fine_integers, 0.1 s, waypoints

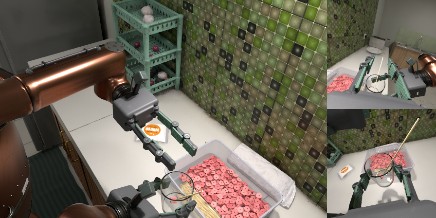R 654 59 163, 50 70 -51, 81 -58 0, 74. L 652 71 304, 76 -63 -14, -63 -77 1, 49. Camera 694 -318 762, -14 74 -65, 98 19 0
65354,5892,16346,-21357,-10927,-12063,7396,65187,7103,30367,19608,-6942,17036,4875

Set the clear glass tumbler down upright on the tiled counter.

65242,6357,16410,-21354,-10925,-12076,6029,64170,9151,33154,20505,-6638,16639,5551
